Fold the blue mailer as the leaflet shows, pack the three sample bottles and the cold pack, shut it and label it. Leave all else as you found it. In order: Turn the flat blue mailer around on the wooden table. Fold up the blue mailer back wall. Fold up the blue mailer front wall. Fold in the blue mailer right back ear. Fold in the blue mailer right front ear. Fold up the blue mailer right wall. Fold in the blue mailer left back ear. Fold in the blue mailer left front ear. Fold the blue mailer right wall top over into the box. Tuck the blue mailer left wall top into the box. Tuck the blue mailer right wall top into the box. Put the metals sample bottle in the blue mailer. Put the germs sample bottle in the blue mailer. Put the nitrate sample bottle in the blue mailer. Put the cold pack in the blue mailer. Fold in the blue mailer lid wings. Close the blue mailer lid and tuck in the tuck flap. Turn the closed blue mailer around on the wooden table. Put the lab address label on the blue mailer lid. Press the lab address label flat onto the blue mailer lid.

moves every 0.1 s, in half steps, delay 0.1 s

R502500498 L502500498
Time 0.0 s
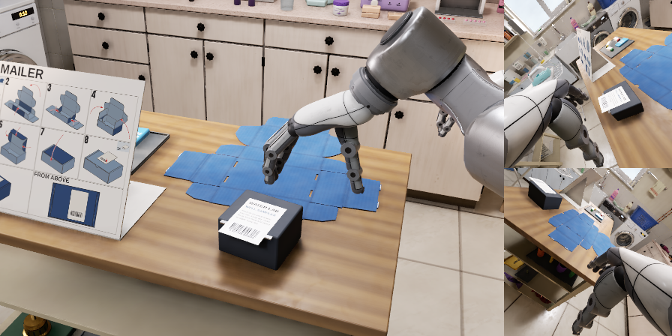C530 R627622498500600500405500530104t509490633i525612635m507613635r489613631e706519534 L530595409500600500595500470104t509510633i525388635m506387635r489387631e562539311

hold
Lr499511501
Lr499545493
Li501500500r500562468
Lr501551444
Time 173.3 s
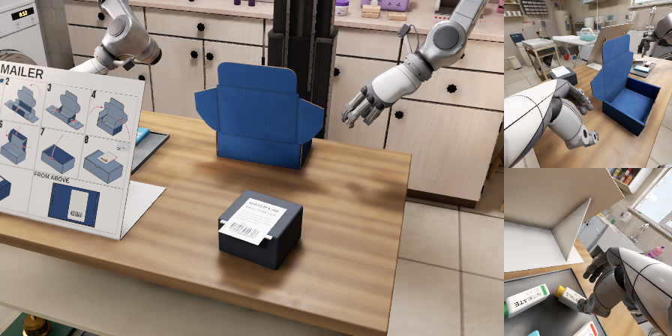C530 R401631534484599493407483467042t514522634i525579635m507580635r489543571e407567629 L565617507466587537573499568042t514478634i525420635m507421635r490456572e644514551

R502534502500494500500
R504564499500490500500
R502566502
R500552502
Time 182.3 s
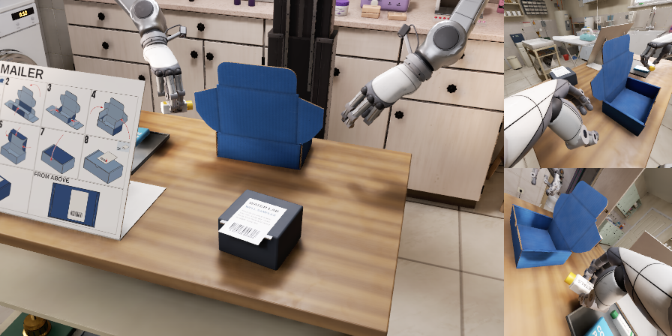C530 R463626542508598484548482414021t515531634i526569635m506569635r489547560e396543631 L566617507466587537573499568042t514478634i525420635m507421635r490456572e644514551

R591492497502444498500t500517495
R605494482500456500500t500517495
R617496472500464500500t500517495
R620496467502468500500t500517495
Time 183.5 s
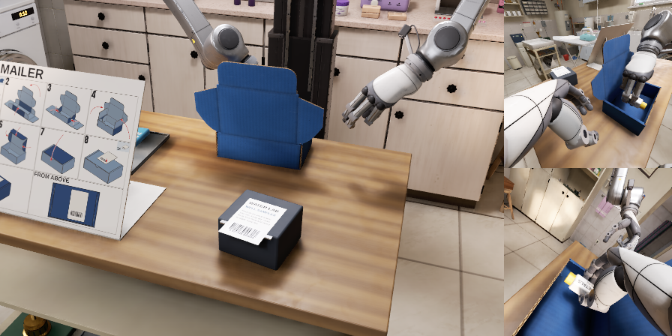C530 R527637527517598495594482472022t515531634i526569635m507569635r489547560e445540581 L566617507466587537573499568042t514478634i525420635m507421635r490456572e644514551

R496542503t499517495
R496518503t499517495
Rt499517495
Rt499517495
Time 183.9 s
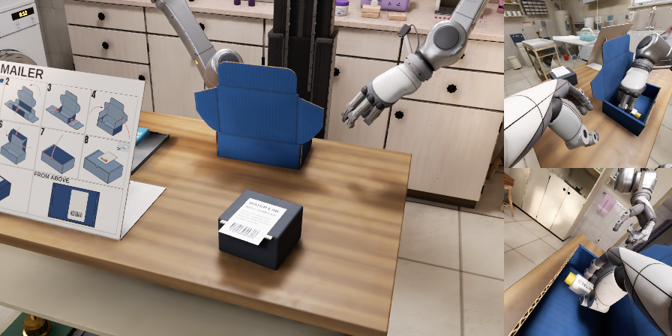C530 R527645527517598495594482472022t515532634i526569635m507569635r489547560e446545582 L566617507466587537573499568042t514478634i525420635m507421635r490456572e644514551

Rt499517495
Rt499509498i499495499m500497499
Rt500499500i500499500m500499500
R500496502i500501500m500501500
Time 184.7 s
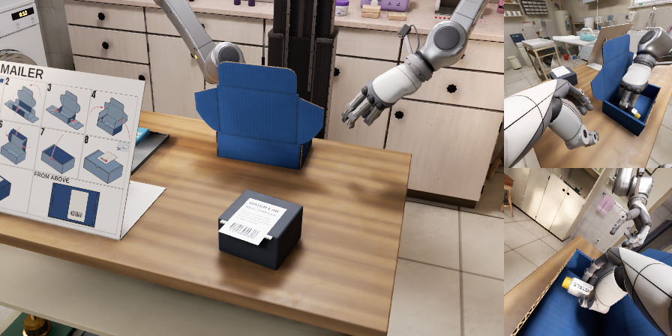C530 R526635527517598494594482471026t515529635i526571636m507571635r489547560e443537581 L566617507466587537573499568042t514478634i525420635m507421635r490456572e644514551

R436430526502520502500t499492500i500508500m500508500r500498505
R405460534504530501500i500507500m500507500r500499505
R390484539506534499500r500499506
R384496540506536501500r500499505
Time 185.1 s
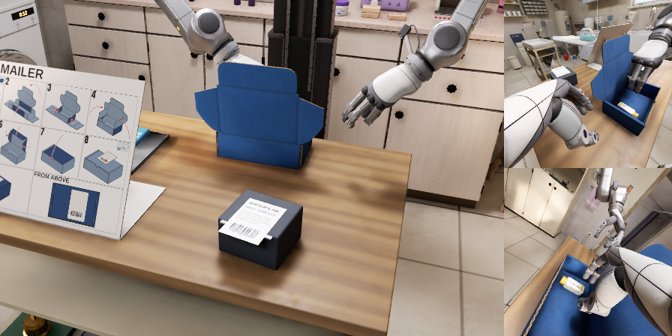C530 R508624533515599493586483453041t514522635i526579636m507579635r489546566e422531593 L566617507466587537573499568042t514478634i525420635m507421635r490456572e644514551

R384500540504536501500r500498505
R385502538504536501500
R385502538504536501500r500499502
R384504532505542503500
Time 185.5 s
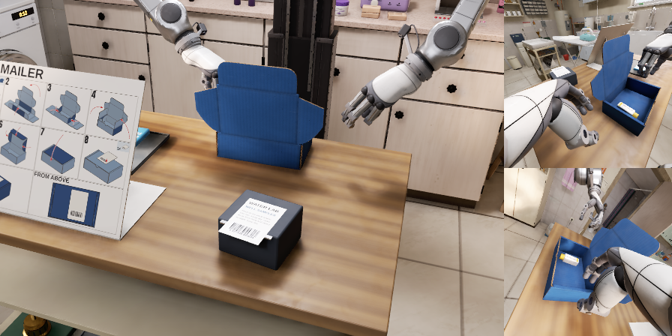C530 R482624541512599492570486430042t514521635i526579636m507579635r489543571e403534614 L566617507466587537573499568042t514478634i525420635m507421635r490456572e644514551

R383510524507548503500e452516585
R381514518507552503500e461514580
R382514514507556503500e470514572
R384516510507556503500
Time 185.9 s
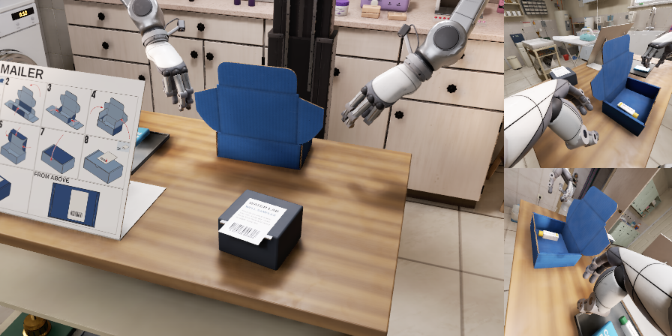C530 R455626546508599494537491408042t514521635i526579636m507579635r489543571e394537633 L566617507466587537573499568042t514478634i525420635m507421635r490456572e644514551

R383516508505556505500
R382516510505558505500
R382516510507558505500e490502533
R381516508507556505500e494496520
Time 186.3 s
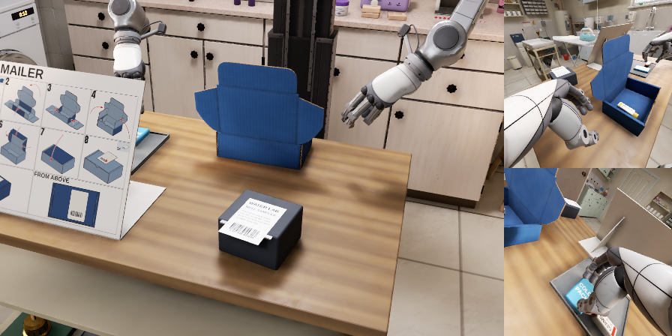C530 R429629548504600496495497400042t514521635i526579636m507579635r489543571e390538644 L565617507466587537573499568042t514478634i525420635m507421635r490456572e644514551

R381516508507556505500e497500513
R410514508505544503500e498504511
R458506505500522502500e500500500
Re501500496
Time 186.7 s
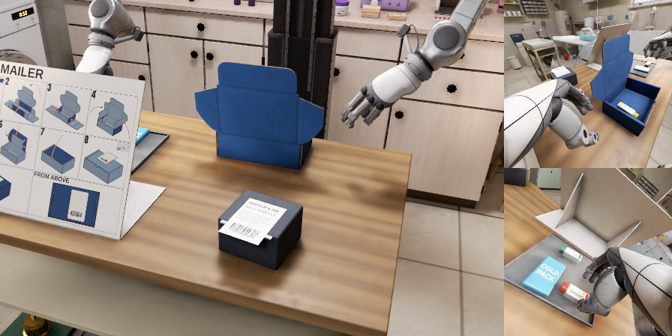C530 R410631550502600499465500406042t514521635i526579636m507579635r489543571e390538646 L565617507466587537573499568042t514478634i525420635m507421635r490456572e644514551

R502500500500500502500
hold
hold
R502534500
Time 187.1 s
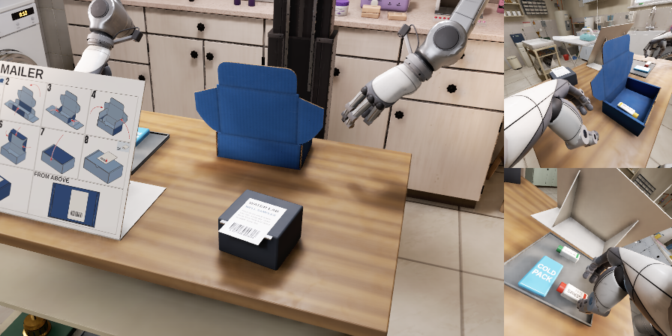C530 R410631549501600499465500406042t514521635i526579636m507579635r489543571e390538646 L566617507466587537573499568042t514478634i525420635m507421635r490456572e644514551

R502564500
R502566502
R500552502
R501530504
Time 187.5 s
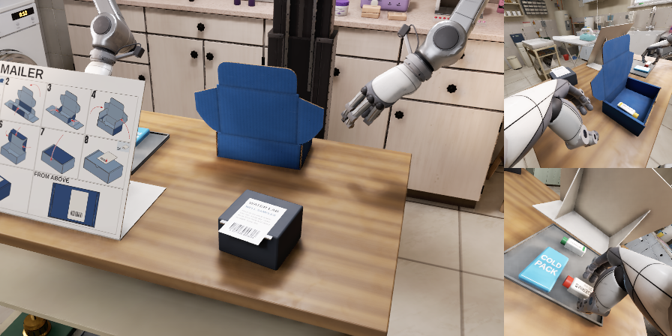C530 R410644549501600500465500406042t514521635i526580636m507579635r489543571e392548644 L565617507466587537573499568042t514478634i525420635m507421635r490456572e644514551

hold
hold
hold
Rt501505500i500496500m500497500
Rt501508500i500492500m500493500
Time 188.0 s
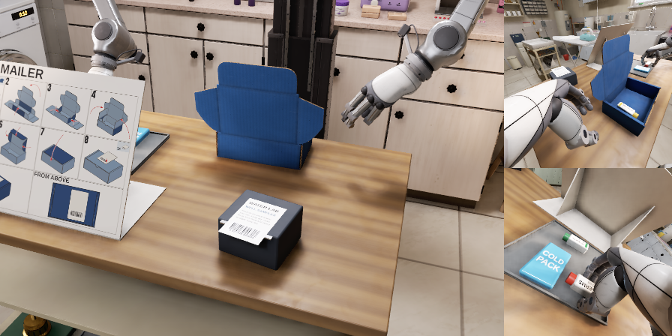C530 R410645549501600499465500406040t514523634i526579636m507579635r489543571e393549645 L566617507466587537573499568042t514478634i525420635m507421635r490456572e644514551

Rt502510500i500490500m500490500
Rt502510500i500489500m500490500
Rt502510500i500494500m500490500
Rt500503499i499498499m500499499
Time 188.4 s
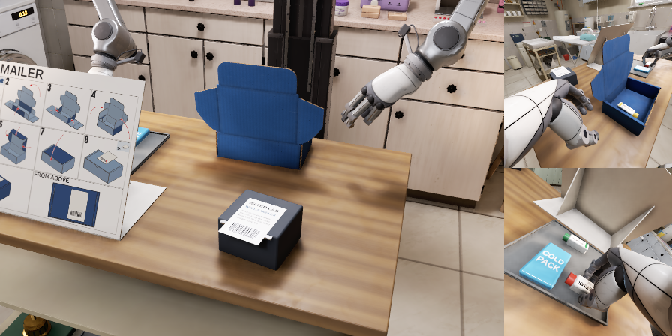C530 R410645549501600499465500406022t515531636i526569636m507569637r489543571e393549645 L566617507466587537573499568042t514478634i525420635m507421635r490456572e644514551

Rt501510496i499495497m499497497r500500498
Rt502516494i498492497m499494496r500500497
R500494500t502517494m500493497r500500497
R500482500t501517495i499491498m500492498r500500497
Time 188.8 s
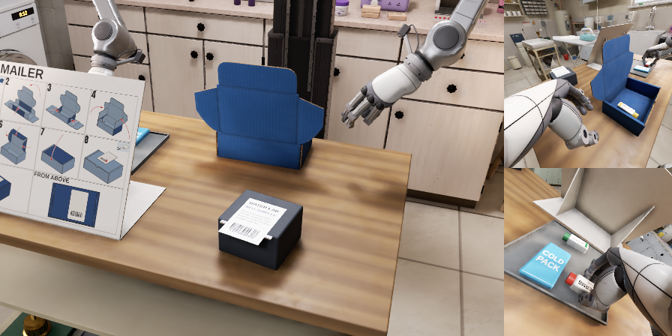C530 R410645549501600499465500406021t516532634i525570635m507570635r489543568e393548645 L565617507466587537573499568042t514478634i525420635m507421635r490456572e644514551

R500462502t501516495m500492497r500500497
R503440504t501516495r500500497
R502442502t501516495r500501497e488454502
R500470502t501516495r500501497e495472495
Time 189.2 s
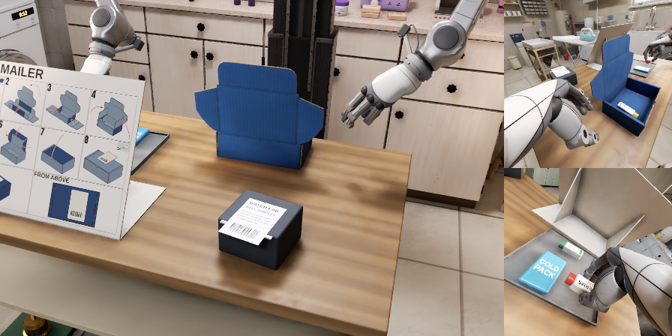C530 R410634549501600499465499406021t516532634i526569636m507570635r489544564e390541646 L566617507466587537573499568042t514478634i525420635m507421635r490456572e644514551

Rt501516495r500501497
Rt501516495
Rt501516495r500501498
R524496499500486500500t501516495
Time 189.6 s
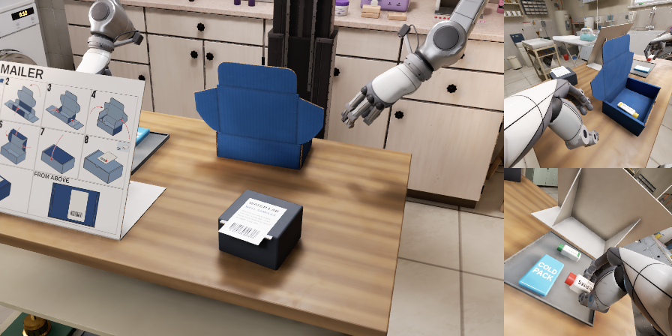C530 R410633549501600499465500406021t516532634i526569636m507569635r489545561e390539646 L565617507466587537573499568042t514478634i525420635m507421635r490456572e644514551

R564490495500462500500t501516495r500502499
R593488493500446500500t501517495
R603486493498440500500t501517495
R603486493498440500500t501516495e510478457
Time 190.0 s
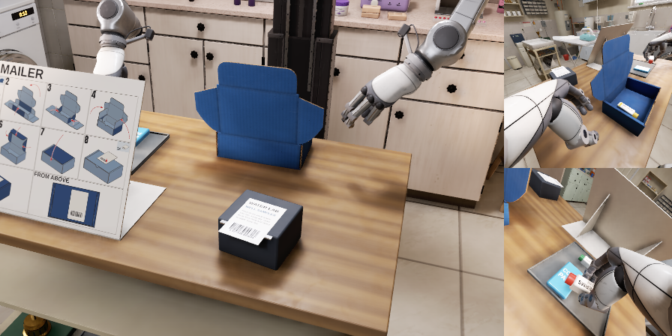C530 R428631547501600499500499400021t516532634i526569636m507569635r489547560e391538642 L566617507466587537573499568042t514478634i525420635m507421635r490456572e644514551

R601486495500440500500t501516495e512468449
R601484495500440498500t501516495e518462437
R601486493500440498500t501516495e525456425
R601486493500440500500t501516495e535448413
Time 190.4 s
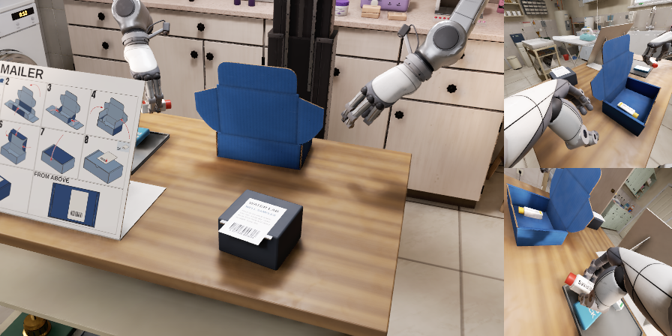C530 R450628546501600499544498410021t516532634i526569636m507569635r489547560e395530628 L566617507466587537573499568042t514478634i525420635m507421635r490456572e644514551

R601486493500440500500t501516495e546446407
R600486491502442500500t501516495e559442398
R601486487502446500500t501516495e572438395
R605492482500454500500t501516495e583454399
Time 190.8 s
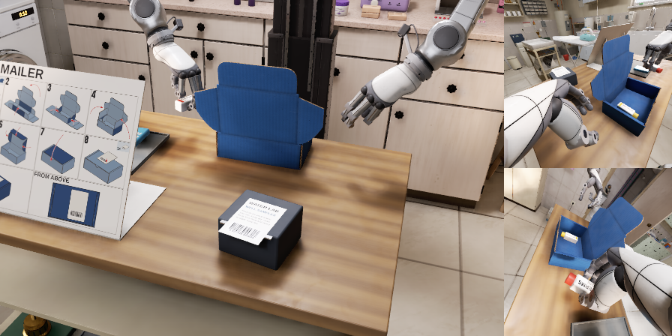C530 R472625543501600499578499438021t516532634i526569636m507569635r489547560e406519608 L566617507466587537573499568042t514478634i525420635m507421635r490456572e644514551

R609492475500464500500t501516495
R611498473502472500500t501516495
R612496469500474500500t501516495
R608508469500474500500t501516495
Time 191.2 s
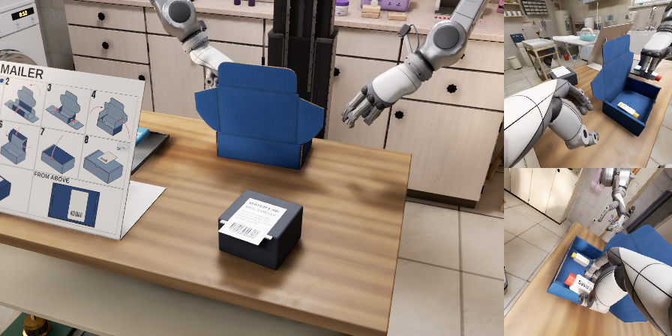C530 R497624537501600500591499459021t516532634i526569636m507569635r489547560e427513588 L566617507466587537573499569042t514478634i525420635m507421635r490456572e644514551

R602520471500476500500t501516495i498491497
R579548477498482500500t501516495
R538584486t501516495
R507592496t501516495
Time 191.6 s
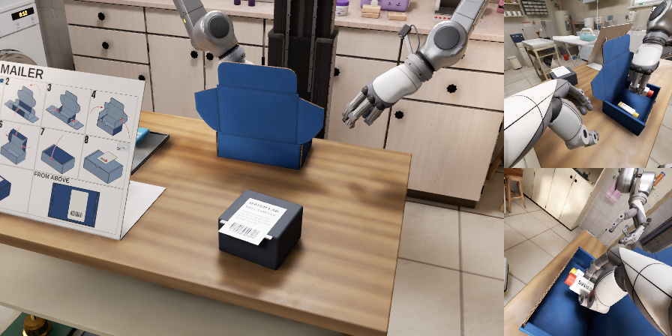C530 R514634531500600500596500472021t516532634i525569635m507569635r489547560e446521578 L566617507466587537573499568042t514478634i525420635m507421635r490456572e644514551

R498570500t501516495
R498540502t501516496
R502516502t501516496
R510504498t501517496
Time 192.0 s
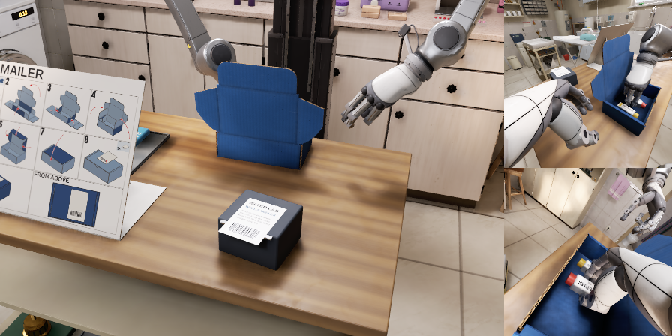C530 R514644531501600499596499471021t515532634i525569635m507569635r489547560e447531578 L566617507466587537573499568042t514478634i525420635m507421635r490456572e645514551

R520502496t501517495
R527502494t501517495
R529500494t501517495
R522500496t501517495
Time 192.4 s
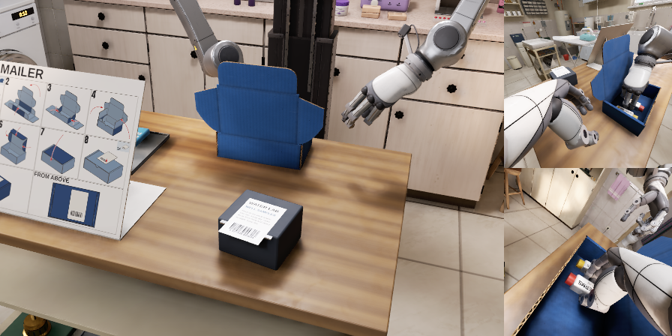C530 R520645529501600499596499471021t515532634i525569635m507569635r489547560e452532576 L566617507466587537573499568042t514478634i525420635m507421635r490456572e645514551

R510500498t501517495
Rt501517495
Rt501517495
Rt500517495
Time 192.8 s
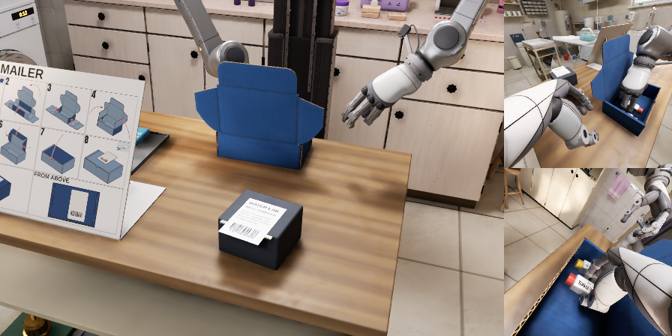C530 R521645528501600499596499471021t515532634i525569635m507569635r489547560e453532576 L566617507466587537573499568042t514478634i525420635m507421635r490456572e644514551

Rt500509498i500496499m500496499
Rt500500499i500499500m500499500
R498496502t500499500i500501500m500501500
R498490502
R498462502t500501500i500501500m500501500
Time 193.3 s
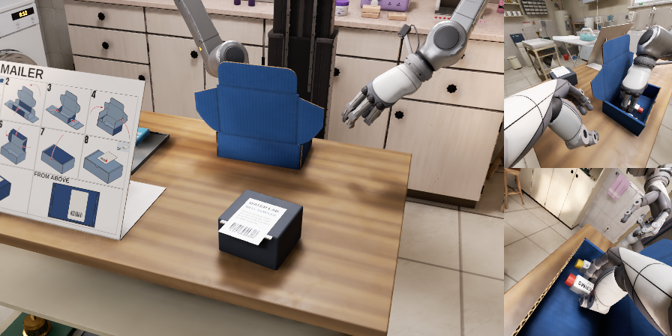C530 R521644529501600499596499471025t515529634i526570636m507570635r489547560e453531576 L566617507466587537573499568042t514478634i525420635m507421635r490456572e644514551

R495416505t500499500i500501500m500501500
R470404514502508500500t499496500i500505500m500505500
R428430527502522500500t499492500i500508500m500508500r500498505
R397462536504534499500i500508500
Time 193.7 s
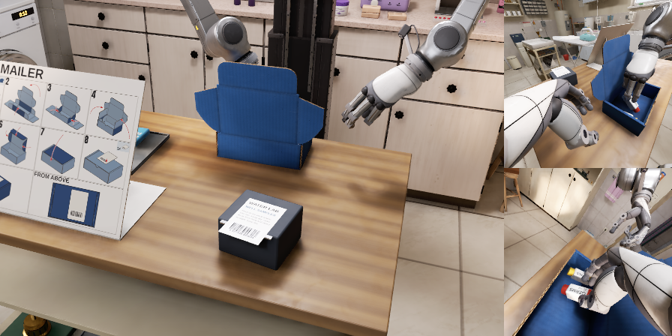C530 R516628530500600499594499466031t515527634i526573636m507574635r489547560e441516580 L566617507466586537573499568042t514478634i525420635m507421635r490456572e644514551

R381486539504538501500r500499506
R378498542504538501500r500499506
R380500541504538501500r500499505
R380502531504542501500
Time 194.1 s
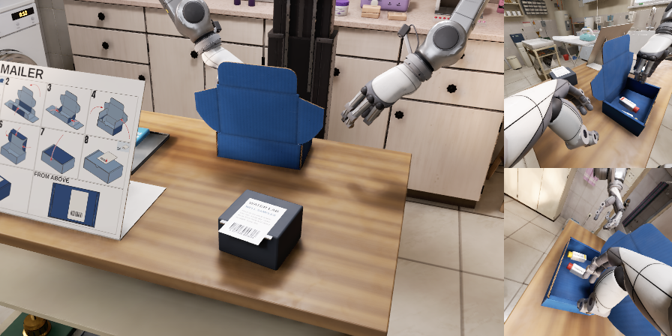C530 R491624539500600502581501441042t514522634i526580636m507579635r489544569e415519598 L566617507466587537573499568042t514478634i525420635m507421635r490456572e644514551

R378506511504546501500
R379510488505550503500r500500501
R382514465505554503500
R386516452505556503500e484514524
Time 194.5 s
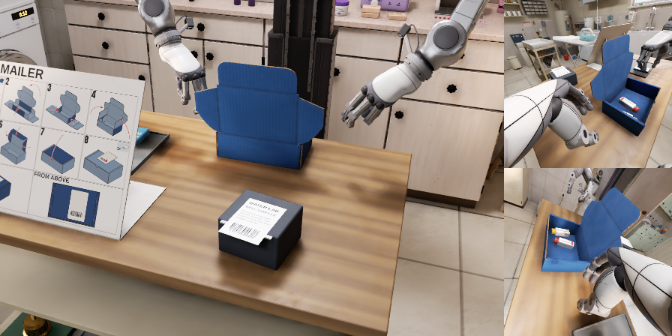C530 R464625539500600505554504416042t514521634i526580636m507579635r489544571e403523612 L566617507466587537573499568042t514478634i525420635m507421635r490456572e644514551

R386514450503556504500e492514512
R387514450503554504500
R385516448503556504500
R387514448503556504500
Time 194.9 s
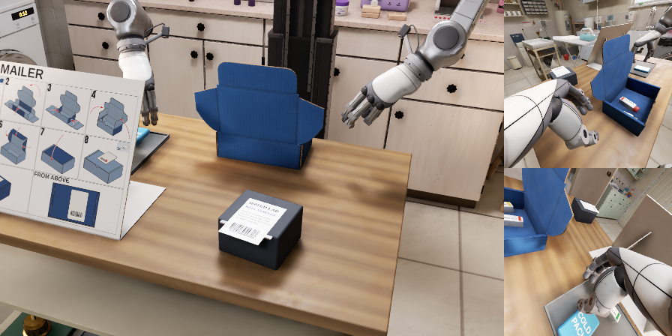C530 R438628528502600508514508401042t514521634i526580636m507579635r489544571e402526614 L566617507466587537573499569042t514478634i525420635m507421635r490456572e644514551

R387514448503556504500
R414510461503542504500
R461506481501520504500
hold
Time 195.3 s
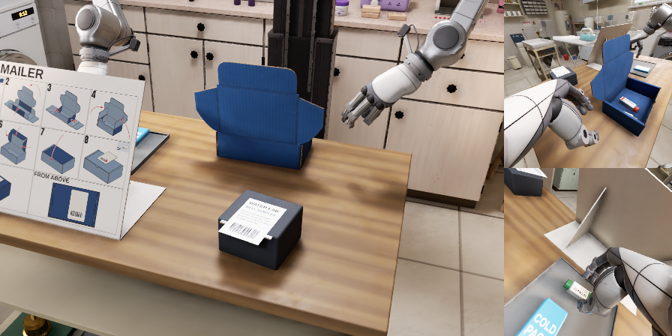C530 R417631519504599510480511403042t514521634i526580636m507579635r489544571e405528611 L565617507466587537573499568042t514478634i525420635m507421635r490456572e644514551

hold
R502500502
hold
hold
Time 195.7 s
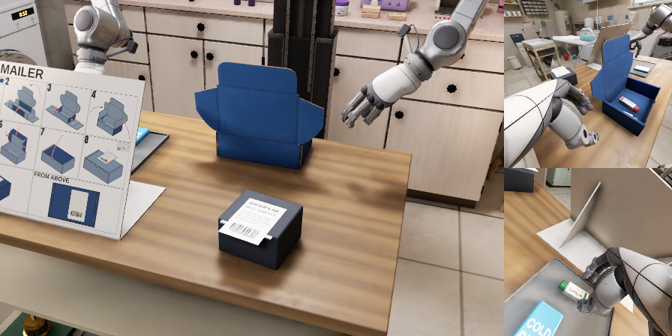C530 R417631519503599510479510403042t514521634i526580636m507579635r489544571e405529611 L566617507466587537573499568042t514478634i525420635m507421635r490456572e644514551

hold
R502500502
hold
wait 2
R502532502e510522490
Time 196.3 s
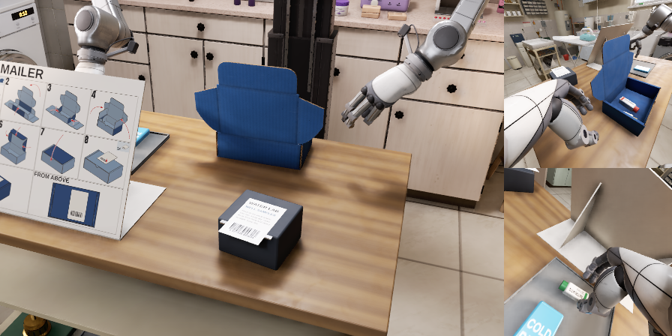C530 R418631518503599510479510403042t514521634i526580636m507579635r489544571e405529611 L566617507466587537573499568042t514478634i525420635m507421635r490456572e644514551

R502564502e518546486
R502566500
R500552500
R500528502
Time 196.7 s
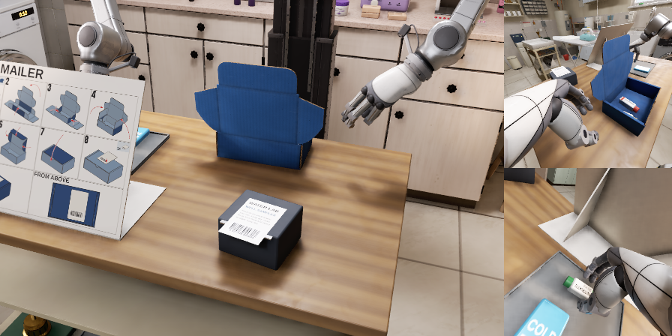C530 R418642518503599510479511403042t514521634i526580636m507579635r489544571e408538608 L566617507466587537573499568042t514478634i525420635m507421635r490456572e644514551

hold
R501502504
hold
Rt500502500i500498500m499498500
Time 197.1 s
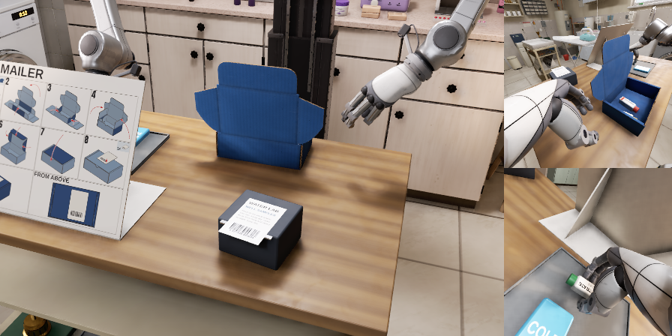C530 R418645518503599510479510403042t514521634i526580636m507579635r489544571e408540609 L566617507466587537573499568042t514478634i525420635m507421635r490456572e645514551

Rt501506500i500494500m499495500
Rt501509500i500491500m500492500
Rt502510500i500490500m500490500
Rt502510500i500490500m500489500
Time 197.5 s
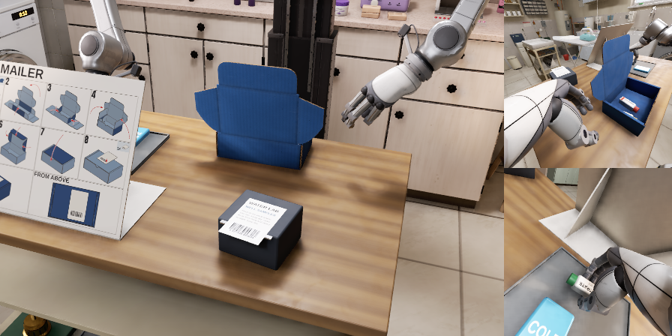C530 R418645518503599510479510403028t515529634i526572636m507572635r489544571e408540609 L566617507466587537573499568042t514478634i525420635m507421635r490456572e644514551

Rt501504500i500497500m500499500
Rt500506498i499497498m500498498r500500499
Rt501513496i498495498m500495497r500500497
R500498502t501517494i498491497m500492496
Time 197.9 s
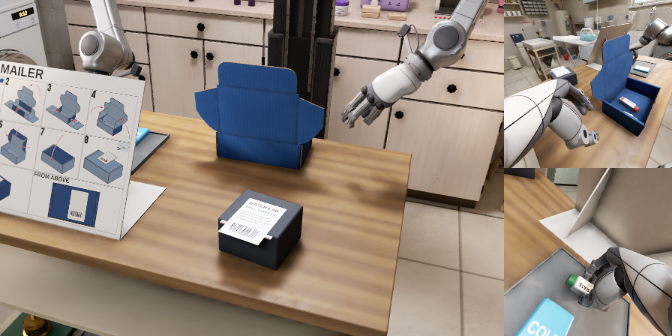C530 R418645518503599510479510403023t515531635i526570636m507570635r489544571e408540609 L566617507466587537573499568042t514478634i525420635m507421635r490456572e644514551

R500488500t501516495r500500497
R500474502t501516495i499489497m499491497r500500497
R500450502t501516495r500500497
R500434502t501517495i499490497r500500497
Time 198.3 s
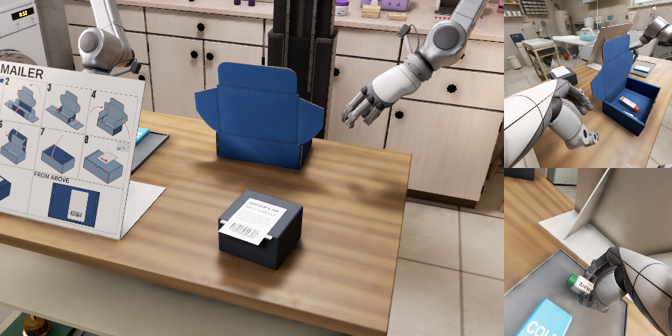C530 R418641518503599510479510403021t515532634i526569636m507569635r489544566e406535610 L566617507466587537573499568042t514478634i525420635m507421635r490456572e644514551

R498454502t501517495r500501497e494460499
R500484502t501517495r500501497e501482496
Rt501517495r500501497e503498495
Rt501517495
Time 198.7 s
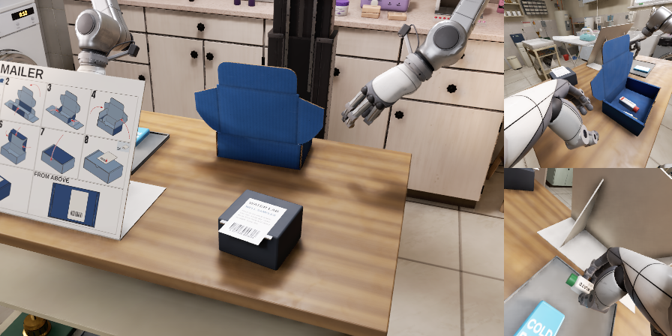C530 R418633518503599510479510403021t515531634i526569635m507569635r489545563e405530610 L566617507466587537573499568042t514478634i525420635m507421635r490456572e644514551

Rt501517495r500501498 Lt501492500i499491500m499507500
Rt501517495 Lt503484501i499484501m500509501
Rt501517495r500501499 Lt505472494i499484500m499514495
Rt501517495 Lt507466486i500485499m499514494
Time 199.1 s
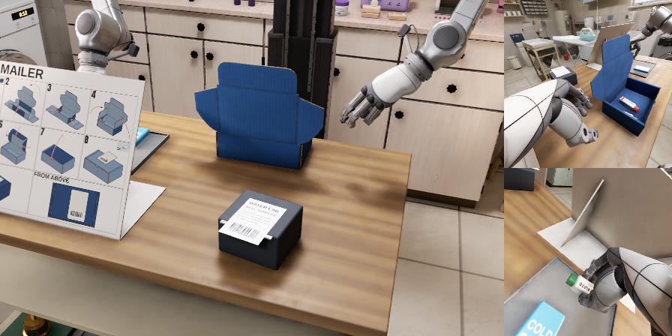C530 R418633518503599510479510403021t515531634i526569635m507569635r489546560e405530610 L566617507466587537573499568033t516467634i525408636m507428636r490456572e644514551

Rt501517495 Lt507467483i500485498m499514494
Rt501517495 Lt507471478i501485497m499513493
Rt501517495 Lt506477478i501485496m500512492
Rt501517495 Lt505481480i501485495m500512491
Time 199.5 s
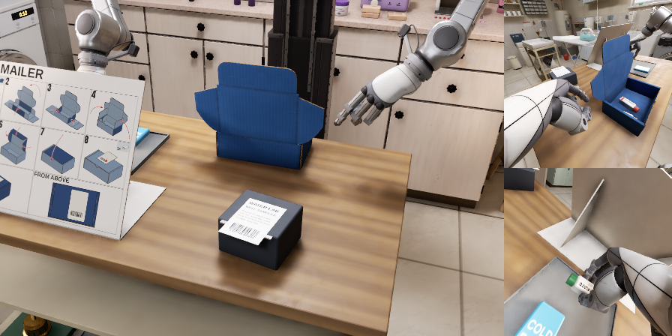C530 R418633518503599510479510403021t515531634i526569635m507569635r489546560e405530610 L566617507466587537573499568000t525425612i525388633m505447626r490456572e644514551

Rt501517495 Lt503488487i501485494m500511491
Rt501517495 Lt502494494i501486493m500510490
Rt501517495 Lt501498497i501488493m500509490
Rt500517495 Li501490493m501509489
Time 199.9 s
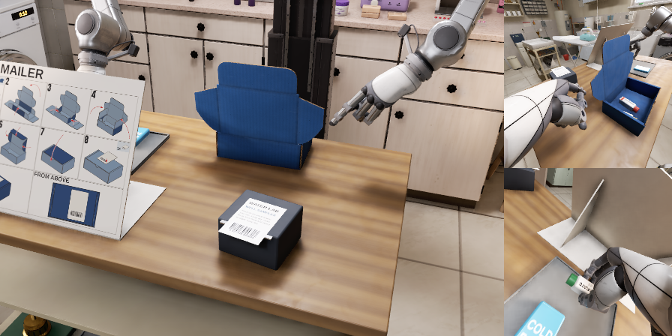C530 R418633518503599510479510403021t515531634i526569635m507569635r489546560e405530610 L566617507466587537573499568000t529410596i526369625m505461613r490456572e644514551

Rt500517495 Li501490493m500508489
R507500505500496500500t500517495 L502498508502498498500i501490493m500506490
R541494522500474500500t500517495 L506486538502494479500i501492493m500503492
R580486539498452500500t500517495 L508476568500490461500i501495495m500501494
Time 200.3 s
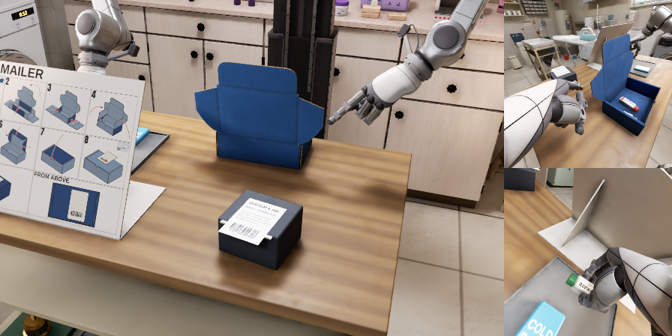C530 R420633519503599510483510402021t515531634i526569635m506569635r489546560e405529611 L566616509468587537572497569000t529409594i528355616m506471600r490456572e645510552

R596484548498442500500t500517495e496470501 L500474578501486455500i500495495m500500495
R598486549500440500500t500517495 L487480574502486453500i500495495m500499495
R598488547502440500500t500517495 L473492565502486451500i500495495m500499495e398414470
R598488547502440498500t500517495 L462502561502488451500i501495495m500499496e376434464
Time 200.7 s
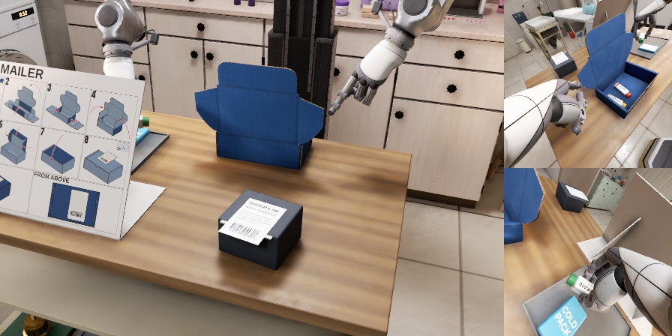C530 R440629529497600509525509404021t515531634i526569635m506569635r489546560e404522611 L566612524494593536559474577000t529409594i528353613m506471592r490456572e634491550

R600486549502440498500t500517495 L458506562504488450500i501495495m500499496e362452465
R600486549500440500500t500517495 L453506561502488451500i501495495m500499496e357470468
R600486547500440500500t500517495 L450514555502488453500i500496495m500498496e355492473
R600486540502440500500t500517495 L449524547501490457500i500496495m500498496e368520476
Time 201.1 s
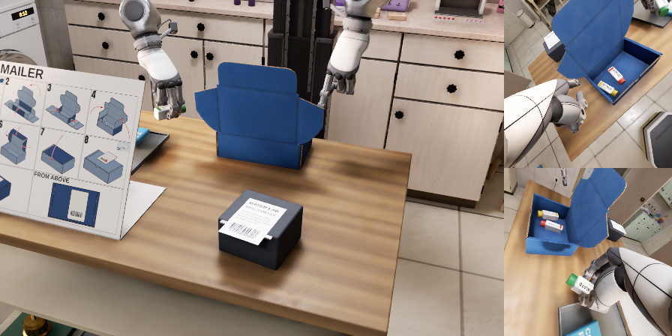C530 R462626538493600506565509425021t515531634i526569635m506569635r489546560e410513604 L557613537523589539538455581000t529409594i529347607m506469586r490456572e605485543

R604490519502450500500t500517495 L451544531501494473500i500499498m500498496e417556476
R610494498502460500500t500517495 L456564515m500498496e470592474
R615498482502466500500t500517495 L473580506m500498496e511616475
R615500472502470500500t500517495 L490580502m500498496e523610483
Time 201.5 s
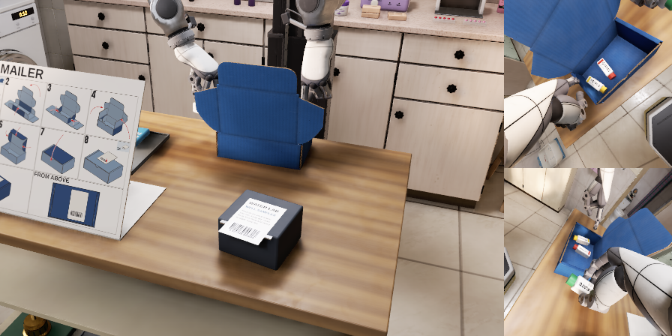C530 R485624540492600504588509453021t515531634i526569635m506569635r489546560e429506588 L548623542535584541527449582000t529409594i529345604m506467582r490456572e596503538

R608514471500472500500t500517495 L498550502m500498496
R595532474498476500500t500517495 Lm500498496
R558568482500486500500t500517495 L498502502m501498496
R521594492t500517496 Lm501498496
